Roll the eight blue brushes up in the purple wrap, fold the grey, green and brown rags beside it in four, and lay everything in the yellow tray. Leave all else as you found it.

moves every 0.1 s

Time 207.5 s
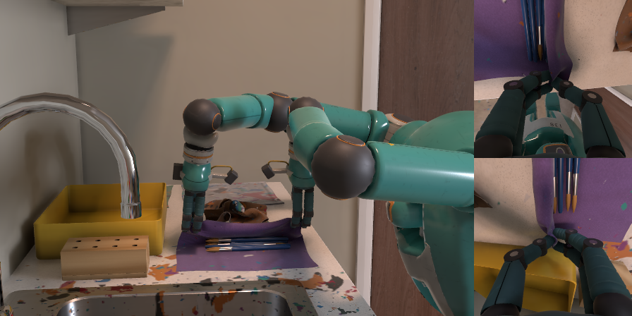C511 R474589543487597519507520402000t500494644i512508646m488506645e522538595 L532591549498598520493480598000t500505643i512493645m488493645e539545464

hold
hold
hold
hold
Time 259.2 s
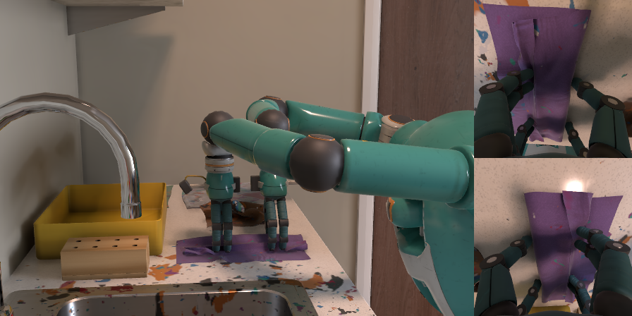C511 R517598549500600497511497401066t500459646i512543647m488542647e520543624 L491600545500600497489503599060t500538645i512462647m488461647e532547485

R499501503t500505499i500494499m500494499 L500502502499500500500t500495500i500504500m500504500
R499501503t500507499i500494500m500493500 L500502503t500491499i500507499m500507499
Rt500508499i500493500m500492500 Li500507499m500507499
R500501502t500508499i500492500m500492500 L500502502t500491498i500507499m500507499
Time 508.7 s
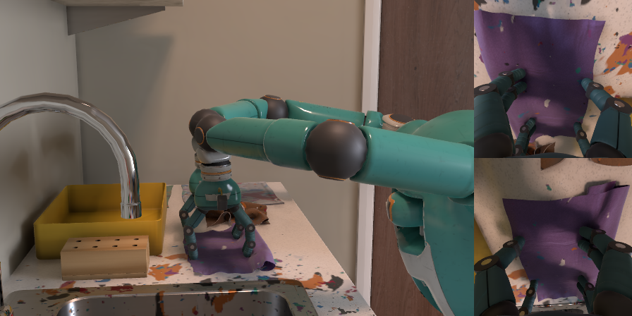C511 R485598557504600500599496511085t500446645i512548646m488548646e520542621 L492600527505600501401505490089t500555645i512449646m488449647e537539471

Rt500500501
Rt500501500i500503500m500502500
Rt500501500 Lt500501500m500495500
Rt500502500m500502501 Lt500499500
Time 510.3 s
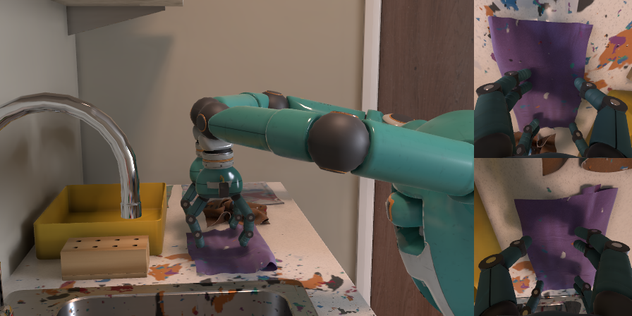C511 R486592557503600500599497511066t500458645i512541646m488541647e520539621 L492594527504600501401504490068t500543646i512458646m488458647e538536470

R507495501 L507495501500500502500
R510493501500500502500 L510493501500500502500
R512493501500500502500 L512493501500500502500
R515495501 L516496502500500502500
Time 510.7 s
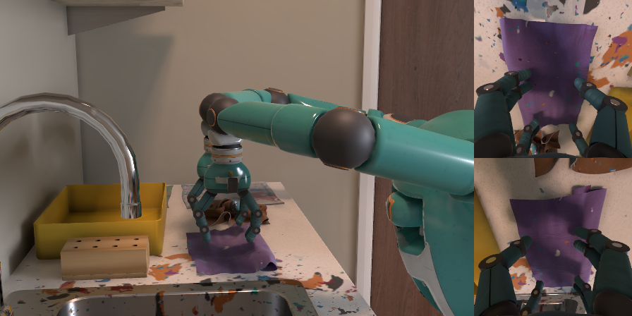C511 R489590557500600500599500511066t500458645i512541646m488541647e521537624 L496591527501600500401501490068t500543646i512458646m488458647e540534467

R519498502 L519499503
R522500502 L522500503
R523501502 L523500503
R522501502 L522501503
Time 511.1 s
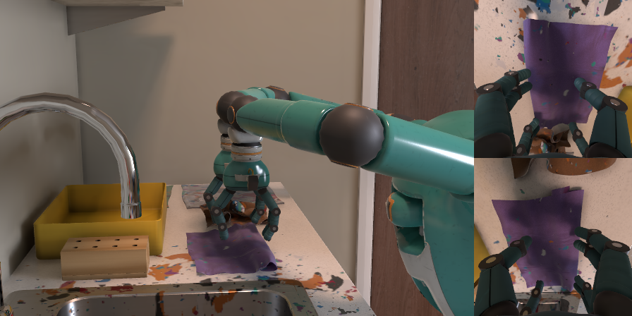C511 R499589558500600500599500511066t500458645i512541646m488541647e522537628 L505591529499600500401499489068t500543646i512458646m488458647e542533463

R520502502e502497507 L520502503
R514504501e502497505 L515503502
R508506501 L508506501
R504509501 L504510501
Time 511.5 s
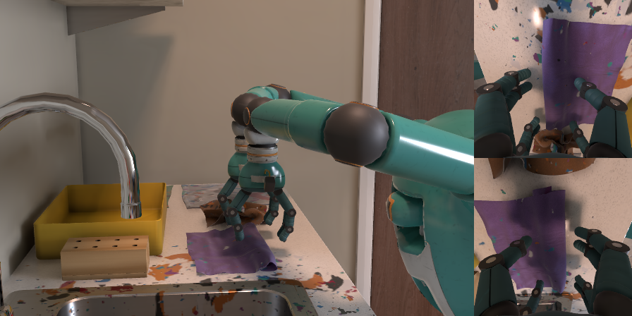C511 R505591559500600500599500511066t500458645i512541646m488541647e523536631 L512592530499600500401499489068t500543646i512458646m488458647e543532462

R503511500 L503512501
R502511500 L502511500
R501509500 L500509500
R500508500 L500508500
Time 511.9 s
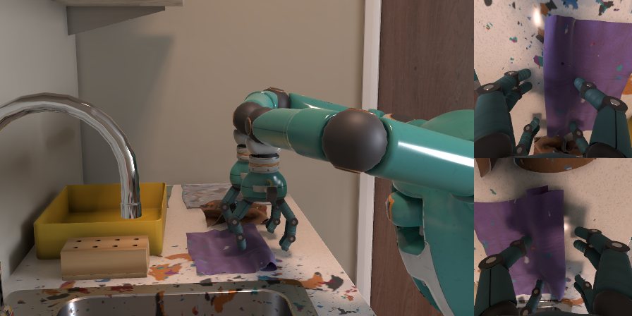C511 R506595559500600500599500511066t500458645i512541646m488541647e523538631 L513597530500600500401500489068t500543646i512458646m488458647e542534461

R500508500 L500507500
R500507500 L500506500
R500505500 L500506500
R500503500 L500504500
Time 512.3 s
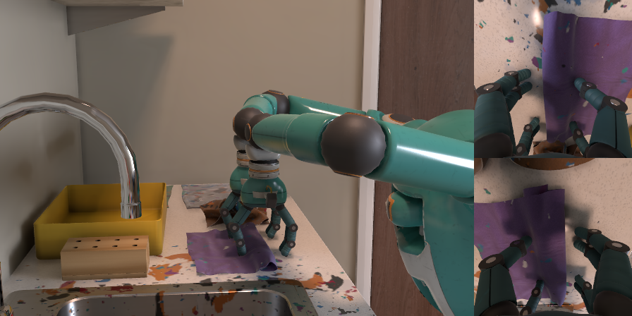C511 R506598559500600500599500511066t500458645i512541646m488541647e522540631 L513600530500600500401500489068t500543646i512458646m488458647e542536461

hold
hold
hold
hold
Rt500501500i500499500m500499500 Lt500499500i500501500m500501500
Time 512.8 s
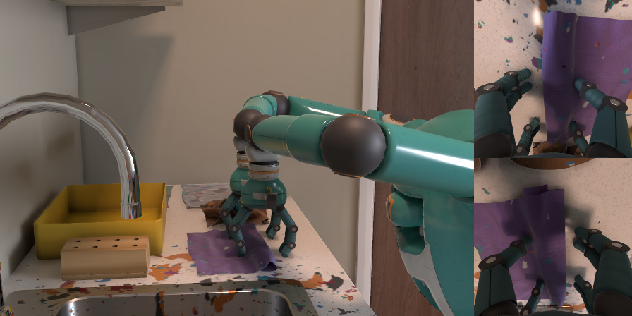C511 R506599559500600500599500511066t500458645i512541646m488541647e522540631 L513600530500600500401500489068t500543646i512458646m488458647e542536461

Rt500503500i500498500m500498500 Lt500498500i500502500
R499500500t500506500i500495500m500495500 L499501500t500494500i500504500m500504500
Rt500501500i500499500m500499500 L498501500t500491499i500507500m500507499
R499501500t500504500i500496500m500496500 L498500500t500494500i500505500
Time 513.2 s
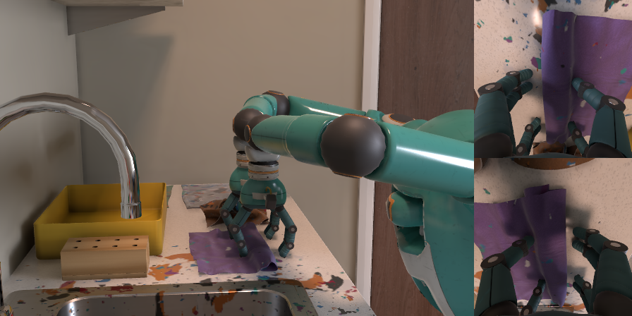C511 R506599559500600500599500511060t500461645i512538646m488538647e522540631 L512600530500600500401500489059t500538645i512462646m488461647e542536461

R499501499 L498500500t500492499i500508499m500508499
R498500499i500498500m500498500 Lm500506500
Rt500506499i500495500m500495499 L499500499t500493499i500507500m500507500
R499500500t500505500m500495500 L499500499t500500501i500502501m500502501
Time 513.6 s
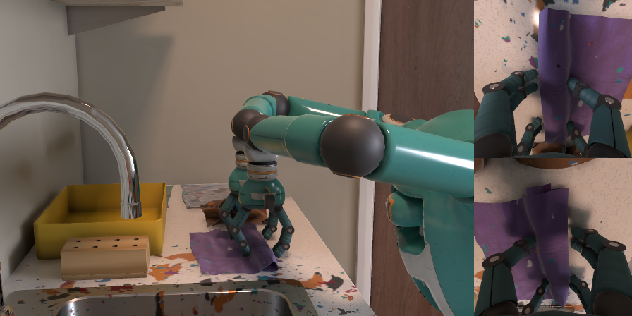C511 R505599559500600500599500511053t500465645i512535646m488535646e522540631 L512600530500600500401500490043t500530644i512470646m488469646e542536462

R499500500i500495500m500495500 L498500500t500499501
R499500500t500502500i500498500m500498500 Li500502501m500502501
R499500500t500506499i500496499m500496499 L499500500t500497500i500503500m500503500
R498500500t500510498i500493499m500493499 L498500500t500494499i500506499m500506499
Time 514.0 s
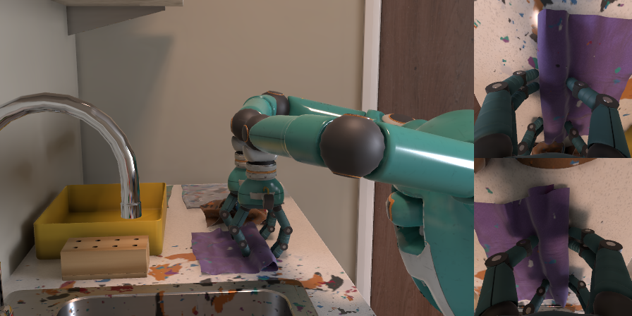C511 R505599559500600500599500511044t500469645i512531646m488531646e522540631 L511600530500600500401500489041t500529645i512471647m488471647e542536462

Lt500490497i500508498m500507498
Rt500507498i500494499m500493499 L499500500t500491498i500508499m500507499
R499501500t500506499i500495499m500493499 L499500500t500493498i500506499m500506499
Ri500495499 L499500500
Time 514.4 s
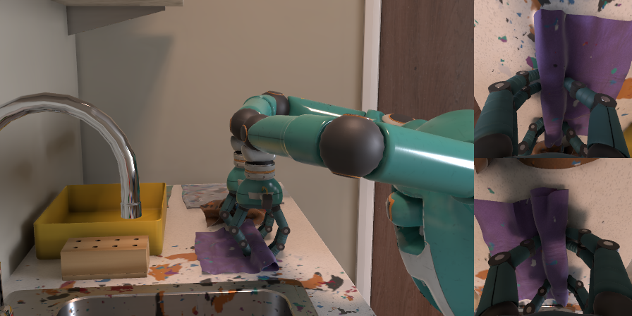C511 R504598559500600500599500511033t500476644i512526645m488526646e522540631 L511600530500600500401500489032t500524644i512475646m488475646e542536462

R498501500t500505500i500495500 L498500499t500493499i500506499
Rm500494500
R499501500t500505499i500495499m500494499 Lm500506499
Rt500506499i500494499m500493499 Li500507499
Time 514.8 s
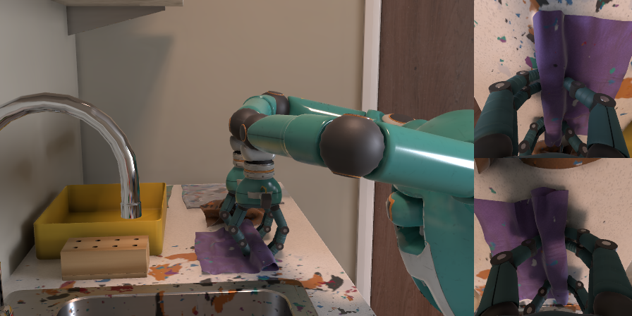C511 R504598559500600500599500511030t500478644i512524646m488525646e522540631 L510599529500600500401500489030t500523645i512476646m488476646e542536462

Li500506499
Lt500496499i500504499m500503500
Rt500503500i500497500m500496500
hold
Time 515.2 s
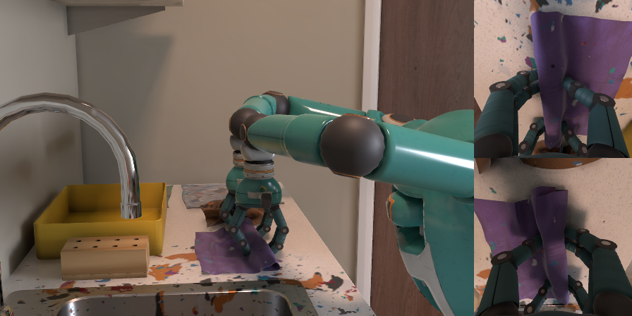C511 R504598559500600500599500511029t500478645i512524646m488525646e522540631 L510599529500600500401500489030t500523645i512476646m488477646e542536462

hold
Rt500504499i500495499m500494499
Rt500506499i500494499m500493499
Rt500507498m500493498
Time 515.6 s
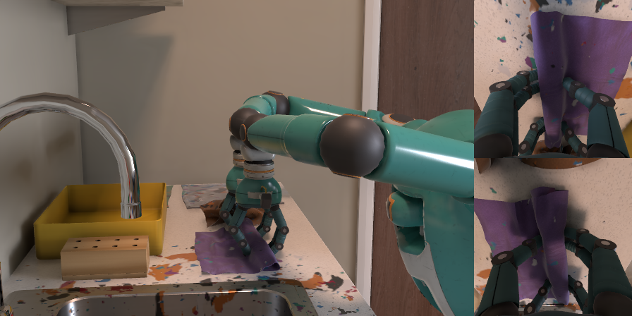C511 R504598559500600500599500511029t500478645i512524646m488525647e522540631 L510599529500600500401500489030t500523645i512476646m488477646e542536462

Ri500493498m500492498
Rt500508498
R499502500t500504499i500496499m500495499
R499501500 L500501500
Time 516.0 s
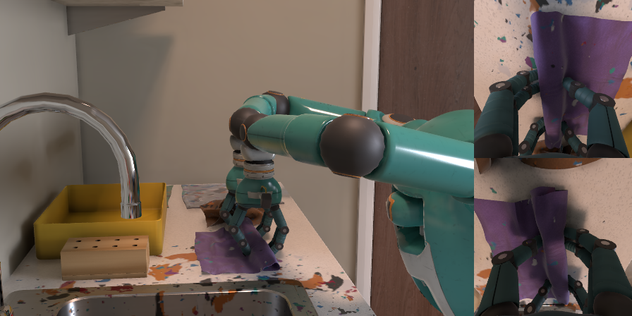C511 R504598559500600500599500511029t500478645i512524646m488525647e522540630 L510599529500600500401500489030t500523645i512476646m488477646e542536462

R500500500 L500500500
R500500500 L500499500
R500499500 L499498500
R499498500 L499497500i500504499
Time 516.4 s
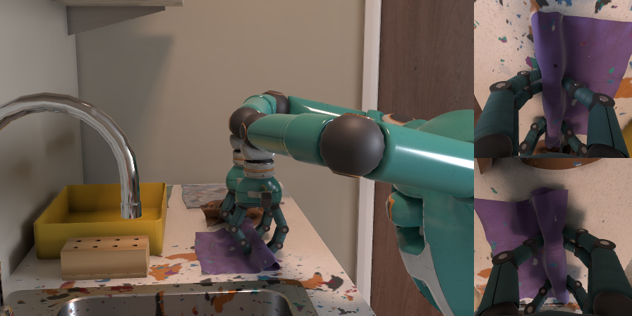C511 R504597559500600500599500511026t500479644i512522646m488523646e522540630 L510599529500600500401500489027t500522645i512477646m488478646e542536462

R499496500t500504499i500496499m500495499 L500496501t500496499i500504499m500502499
R500495500t500505499i500496499m500495499 L500495501i500504500
R500494500t500505499i500496499m500494499 L500493500m500502500
R500494500t500505499i500496500m500494499 L500493500t500498500i500503500m500502500
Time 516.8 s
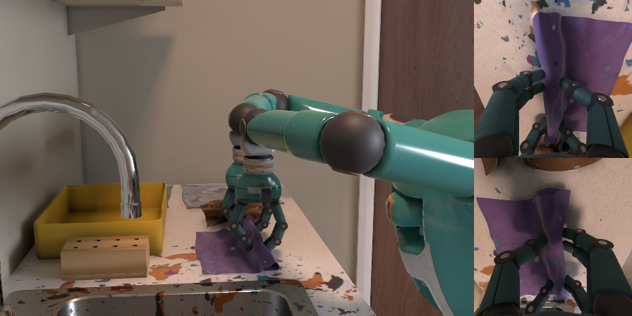C511 R504595559500600500599500511017t500484644i512518645m488519645e522539630 L510596530500600500401500489021t500518644i512481646m488480645e542535462

R500493500t500505499i500495500m500495499 L500493500t500497500i500503500m500503500
R500493500t500506498i500495499m500495499 L500494500t500496499i500504499m500504499
Rt500506498i500495499m500494499 Lt500495499i500504499m500505499
R500499500i500495499 L500499500t500495499i500504499m500505499
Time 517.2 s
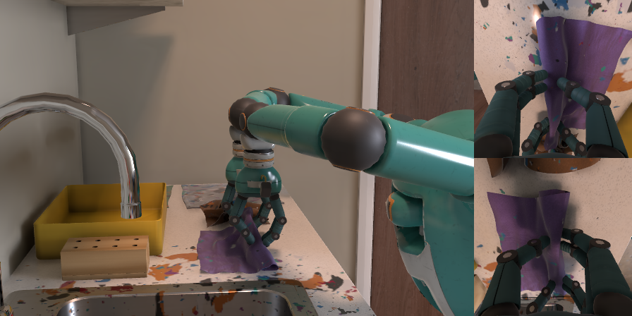C511 R504593559500600500599500511011t500487643i512515645m488515645e522538630 L510594530500600500401500489013t500514643i512485645m488484645e542534462

Rt500506499i500495499 Lt500495499i500504499m500505499
Rm500494498 Lt500495499i500505499m500504499
Ri500495498 Lt500496499m500504499
Rt500507497i500494498m500493498 Lt500496499i500504499
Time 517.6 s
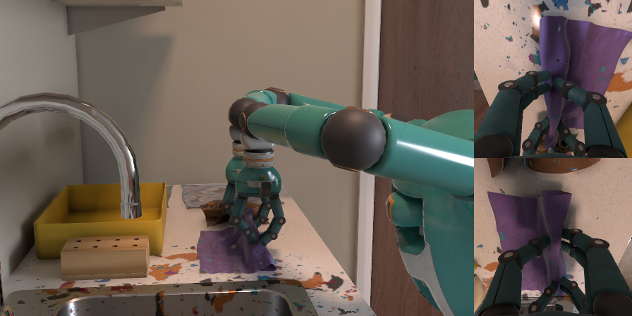C511 R504593559500600500599500511010t500487644i512514645m488515646e522538630 L510594530500600500401500489002t500508642i512490644m488489644e542534462

Li500503500m500503500
Lt500498500
Lt500500501i500500501m500501501
Lt500502502i500499501m500499501
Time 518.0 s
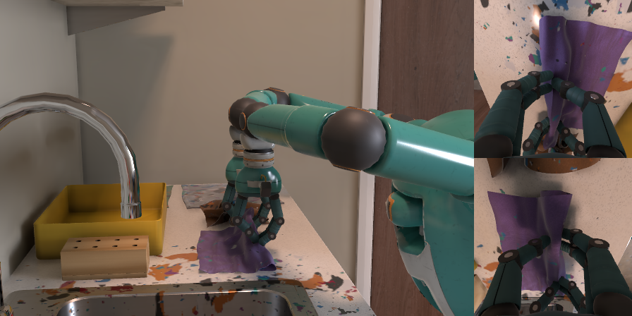C511 R504593559500600500599500511010t500488644i512514645m488515646e522538630 L510594530500600500401500489000t500506642i512492644m488492644e542534462

Lt500503502
Lt500503502i500498501m500498501
hold
Lt500502501
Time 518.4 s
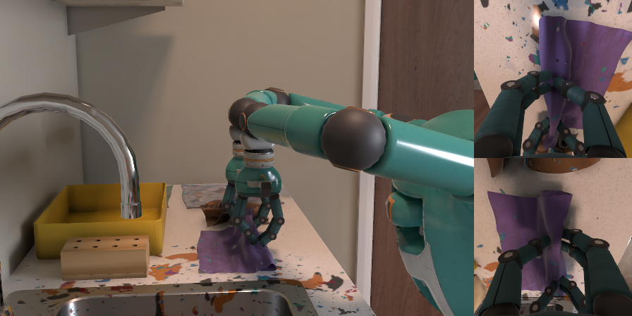C511 R504593559500600500599500511010t500487644i512514645m488514646e522538630 L510594530500600500401500489002t500509644i512490645m488490645e542534462

Ri500494498 Li500499501m500499501
hold
Lt500501501
hold
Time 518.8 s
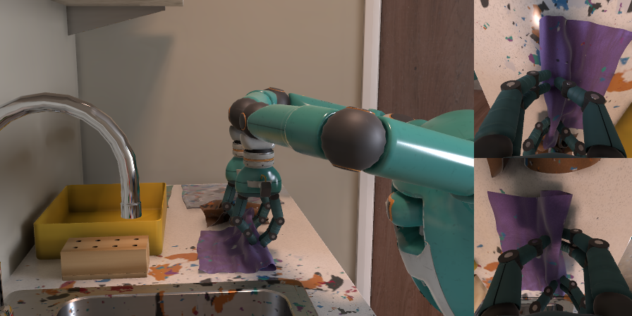C511 R504593559500600500599500511010t500487644i512514645m488514646e522538630 L510594530500600500401500489004t500510645i512489646m488489646e542534462

Lt500505501i500497501m500497501
Lm500497500
Li500497500
Lm500499500
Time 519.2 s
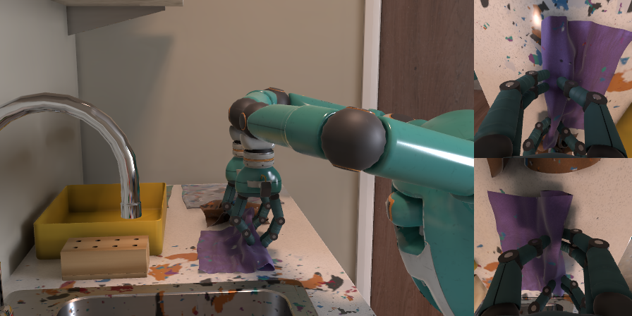C511 R504593559500600500599500511009t500487644i512514645m488514646e522538630 L510594530500600500401500489011t500515646i512487647m488487646e542534462

hold
hold
hold
hold
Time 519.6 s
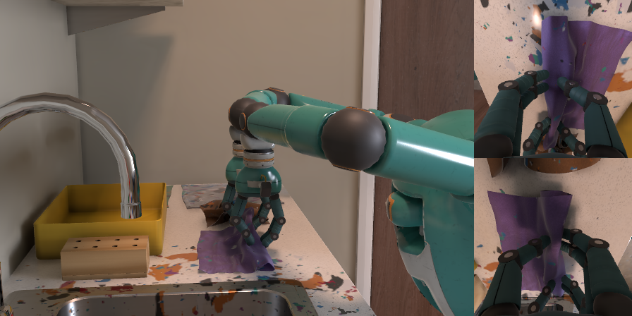C511 R504593559500600500599500511009t500487644i512514645m488514646e522538630 L510594530500600500401500489012t500515646i512486646m488486647e542534462

hold
hold
R500502500e501496501 L500501500
R500505500e500499500 Le500498501
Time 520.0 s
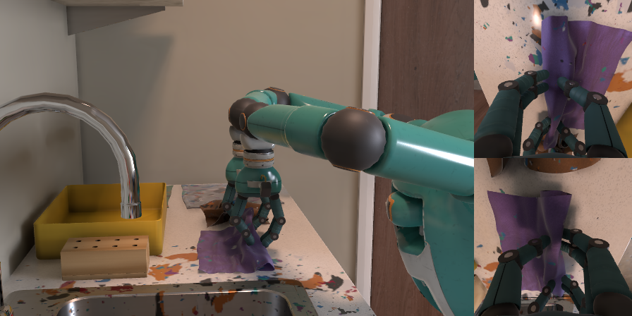C511 R504593559500600500599500511009t500487644i512514645m488514646e523537630 L510594530500600500401500489012t500515646i512486646m488486647e542534462

hold
R500501500
hold
R500499500 L500500500
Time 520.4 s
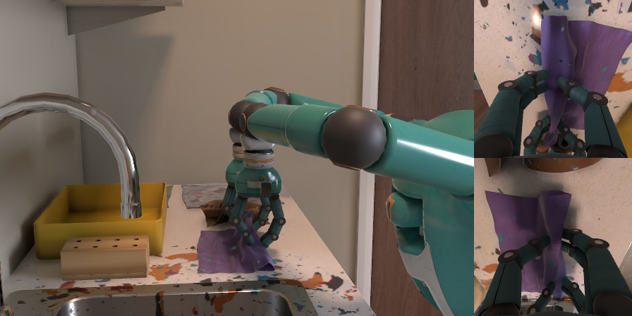C511 R504594559500600500599500511009t500487644i512514645m488514646e522538630 L510594530500600500401500489012t500515646i512486646m488486647e542533462

hold
R500500500
hold
Lt500503500i500497500m500497500
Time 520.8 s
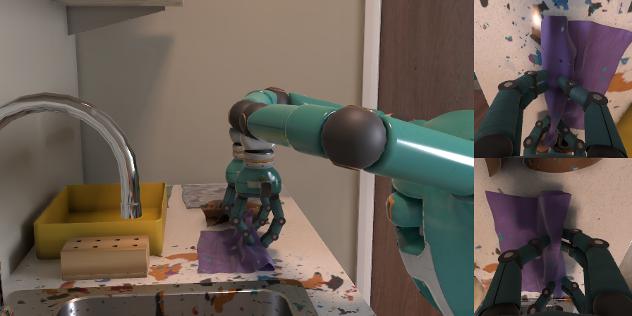C511 R504594559500600500599500511009t500487644i512514645m488514646e522538630 L510594530500600500401500489012t500515646i512486646m488486647e542533462

R500502500 L500499500t500512500i500488500m500488500
R500504500 Lt500518500i500482500m500481500
R500506500
R500508500 Li500491500m500491500
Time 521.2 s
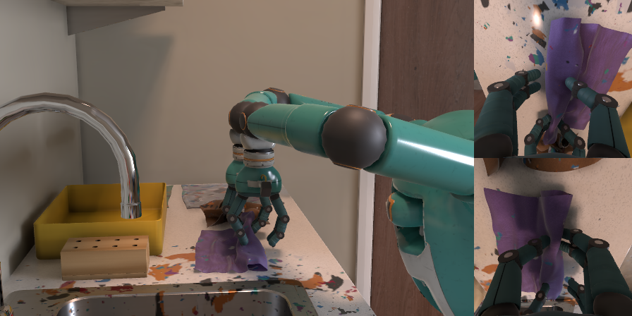C511 R504595559500600500599500511010t500487644i512514645m488514646e522538630 L510594530500600500401500489043t500531646i512471647m488470647e542533462

R500509500 L500499500t500505500
R500508500 Li500497500m500498500
R499508500t500500499i500500499m500500499 Lt500512499i500489500m500490500
Rt500485502i500513501m500513501 L499500500t500517499i500487500m500487500
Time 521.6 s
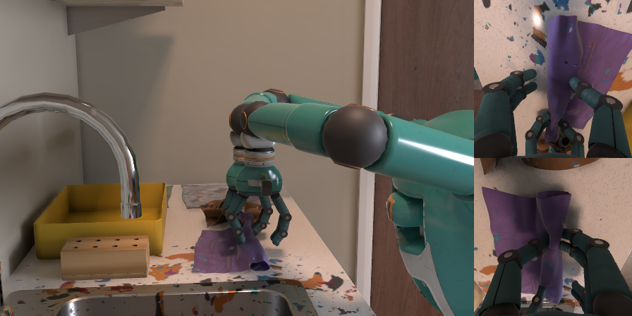C511 R504596558500600500599500511010t500488643i512514645m488515645e522539630 L510593530500600500401500489056t500537646i512465647m488465647e542533462

Rt500474502i500523501m500522501 Lt500513499
R500504501t500474502i500523501m500523501 Lt500504500
Rt500484500i500514500m500515500 Lt500499501
Rt500494500i500506500m500506500 Lt500498501
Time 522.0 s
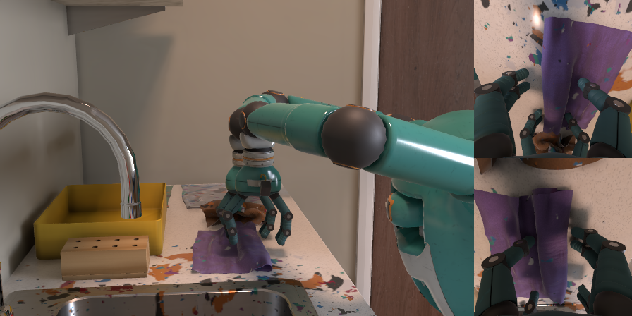C511 R504598559500600500599500511059t500461645i512537646m488538647e522540630 L510593530500600500401500489076t500548645i512455647m488455647e542533462

Rt500499500
Lt500499500
hold
L500500500
hold
L500499500
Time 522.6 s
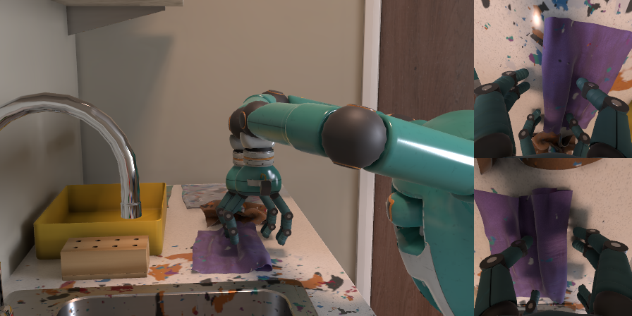C511 R504598559500600500599500511062t500460645i512539646m488539647e522539630 L510593530500600500401500489075t500547646i512455646m488455647e542533462

hold
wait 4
L500499500
hold
L500499500
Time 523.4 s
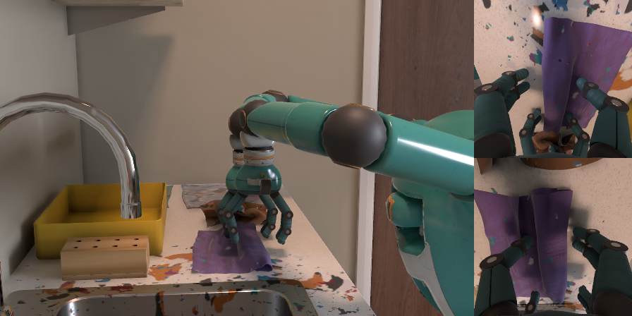C511 R504598559500600500599500511062t500460645i512539646m488539647e522539630 L510593530500600500401500489075t500547646i512455646m488455647e542533462

hold
Rt500497500i500504500m500503500 L500499500
R500496500t500494500i500507500m500506500 L500498500
R500491500m500506500 L500497500
R500487500 L500497500
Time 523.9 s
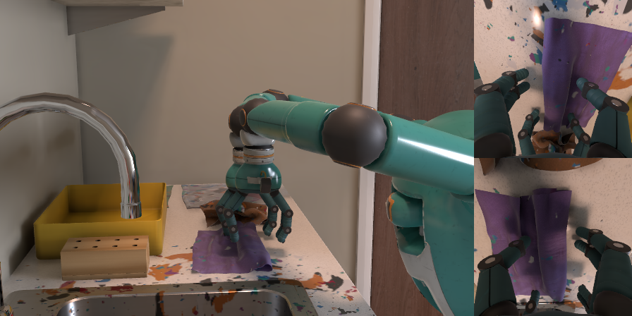C511 R504596559500600500599500511072t500455645i512544646m488544647e522539630 L510592530500600500401500489075t500547646i512455646m488455647e543532462

R500485500 L500497500
R499485500 L500497500
R500488500 L500497500
R500494500
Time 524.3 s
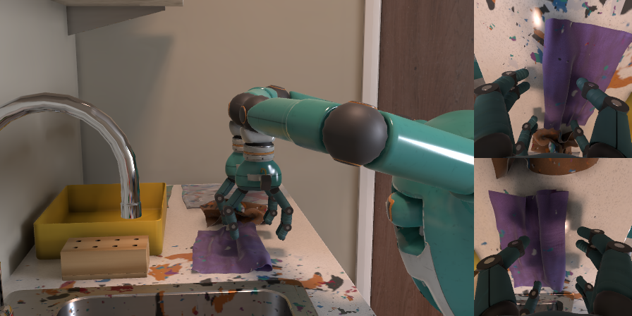C511 R504590559500600500599500511074t500454645i512545646m488545647e523536630 L510591530500600500401500489075t500547646i512455646m488455647e543532462

R500498500
hold
hold
R505501499 L504502500
R511503499 L508503501
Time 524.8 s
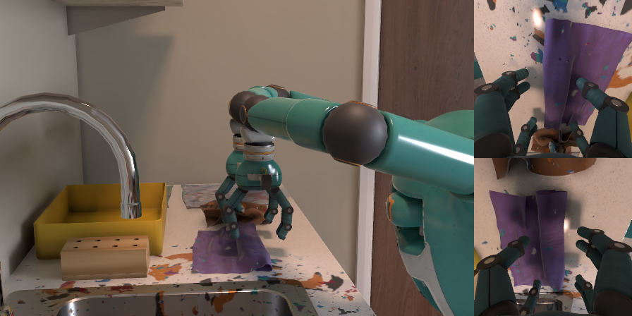C511 R504589559500600500599500511074t500454645i512545646m488545647e523536630 L511591530500600500401500489075t500547646i512455646m488455647e543532462

R514504500e501498503 L510504501
R514504500e501498503 L510504501
R511505500e501499502 L508506500
R506507500 L505508500
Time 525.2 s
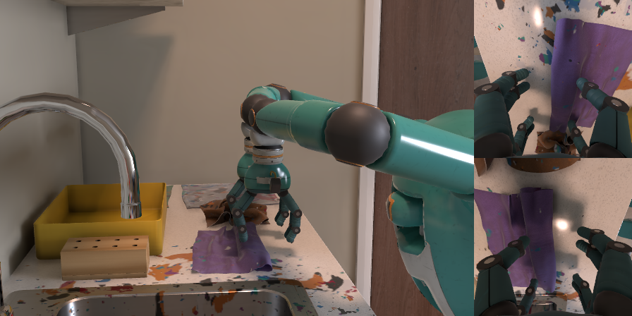C511 R510591558500600500599500511074t500454645i512545646m488545647e523535631 L515593530500600500401500490075t500547646i512455646m488455647e543532461

R503507500 L503507500
R502506501 L502506500
R502504501
hold
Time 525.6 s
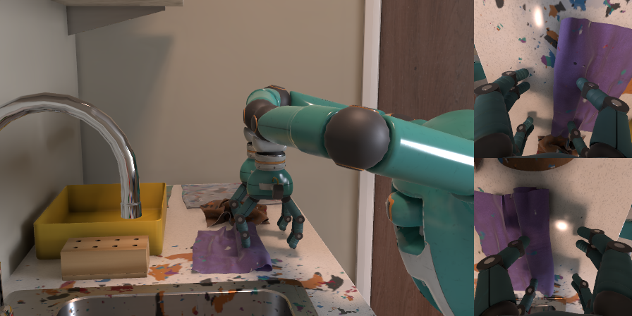C511 R511594559500600500599500511074t500454645i512545646m488545647e523536632 L516595530500600500401500489075t500547646i512455646m488455647e543533461

R500500500
hold
hold
R500501500 L500501500
R500502500 L500502500
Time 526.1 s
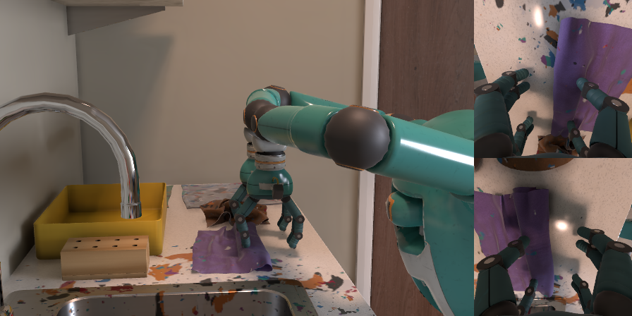C511 R511594559500600500599500511074t500454645i512545646m488545647e523537632 L516595530500600500401500489075t500547646i512455646m488455647e543533461

R500502500 L500503500
R501502500 L501502501
R503502500 L503501501
R505501500 L505501501
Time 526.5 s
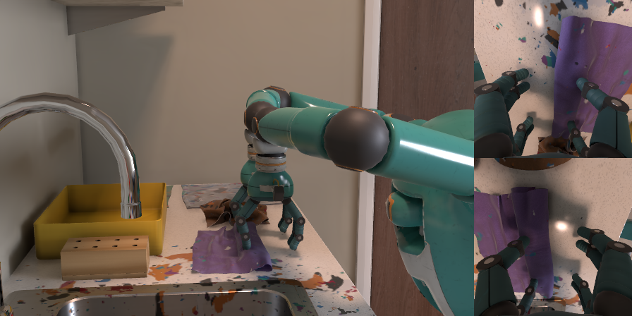C511 R512595559500600500599500511074t500454645i512545646m488545647e523537632 L516596530500600500401500490075t500547646i512455646m488455647e543534461

R506501500 L506501500
R507501501 L506501500
R507500501 L506501501
R506501501 L507501501
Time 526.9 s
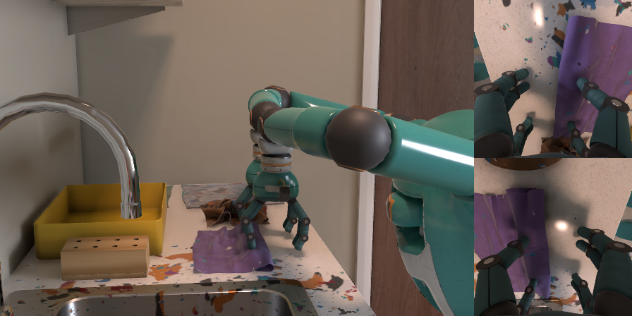C511 R515595559499600500599501511075t500453645i512545646m488545647e523537633 L519596531499600500401500489076t500547646i512455646m488455647e543533460

R506501501 L507500500t500499500
R507500501 L506500500
R507500500 L506500501
R506500500 L507501501
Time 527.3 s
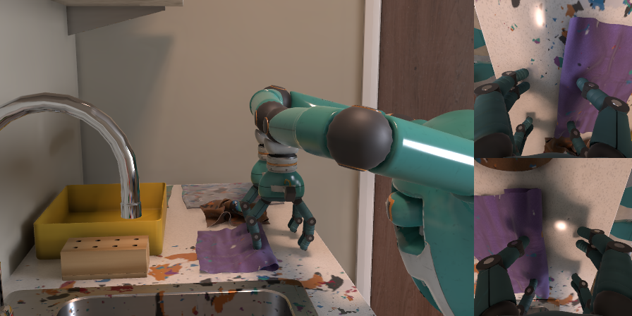C511 R517595559500600500599500511075t500453645i512545646m488545647e523537633 L522596531500600500401500489075t500547646i512455646m488455647e544533460

R506500501 L507501501t500499500
R506500501 L506500501
R506501501 L506501500
R507501501 L506501500t500499500
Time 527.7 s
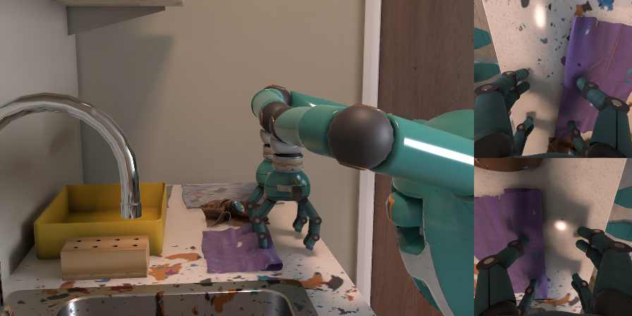C511 R520595560500600500599500511075t500453645i512545646m488545647e524536634 L525596531499600500401499489075t500547645i512455646m488455647e544533459

R507500501 L506501500
R506500500 L507501501
R506501500 L506500501
R506500501t500500501 L506500501
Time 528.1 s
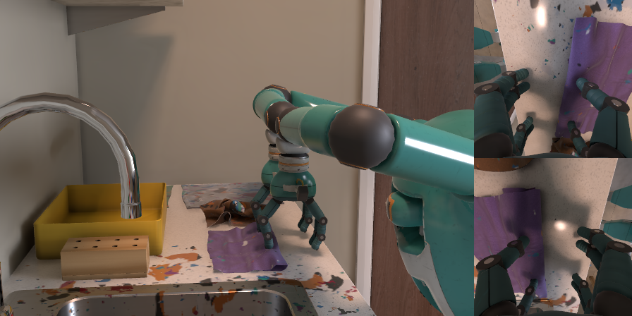C511 R523595560500600500599500511075t500453645i512545646m488545647e524536634 L527596531500600500401500489075t500547645i512455646m488455647e544532459

R506500501 L506501500
R507501501 L507501500
R507501501 L507500501
R506500501t500501500 L506500501
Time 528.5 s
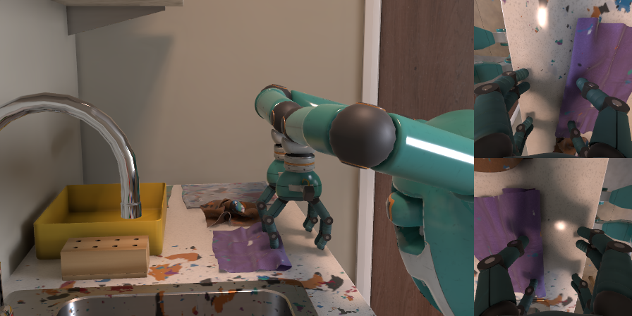C511 R526595560499600500599501511076t500452646i512545646m488545647e524536634 L530596532499600500401499489075t500547645i512455646m488455647e545532459

hold
hold
hold
R500501500t500501499
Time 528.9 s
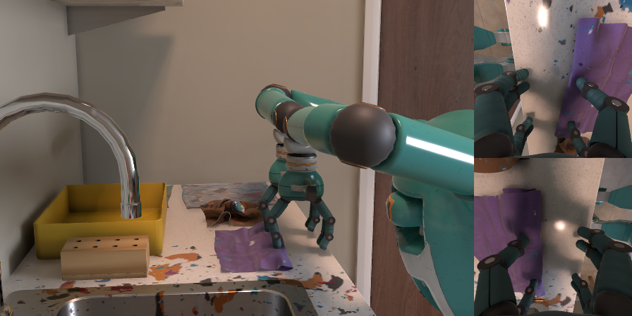C511 R527595560500600500599500511075t500453646i512545646m488545647e524536634 L531596532500600500401500489075t500546645i512455646m488455647e545532459

hold
hold
Rt500501500
hold
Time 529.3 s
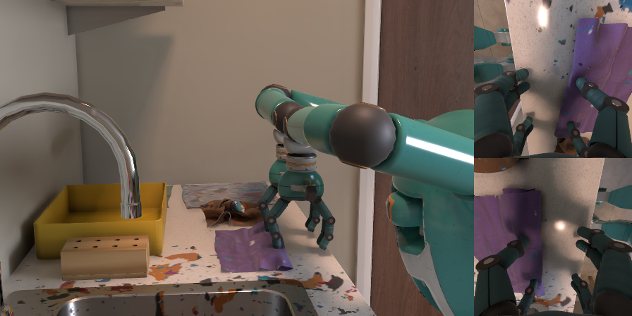C511 R527595560500600500599500511075t500454645i512545646m488545647e524536634 L531596532500600500401500489075t500546645i512455646m488455647e545532459

hold
hold
hold
hold
